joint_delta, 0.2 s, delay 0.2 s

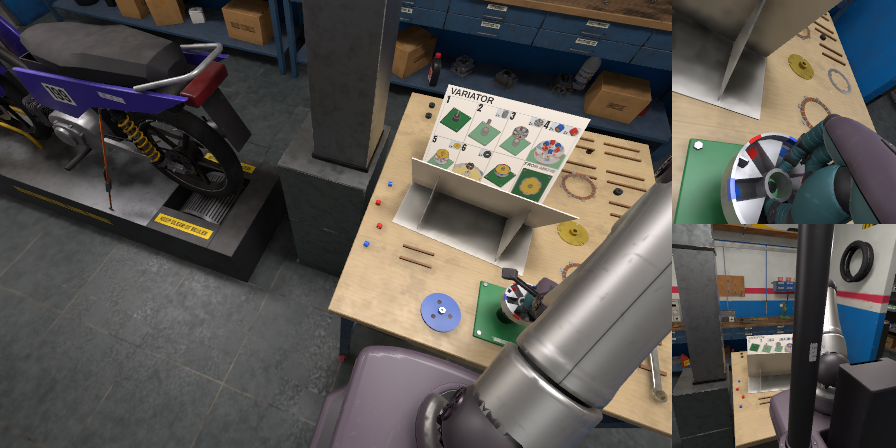R joints 22 51 -8 127 -10 -35 14, 418 -175 122, 0 3 -100, 89 -46 -1, 15, tips 14 25 124, 15 66 125, 7 45 63, -10 43 56, -22 42 51. Torso joints 882. Base. Camera 7 176 913, 50 18 -85, 34 -94 0

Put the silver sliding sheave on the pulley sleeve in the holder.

R499524500492506484498485t504527491i504474490m500499501r500500500l500500500 B500500500
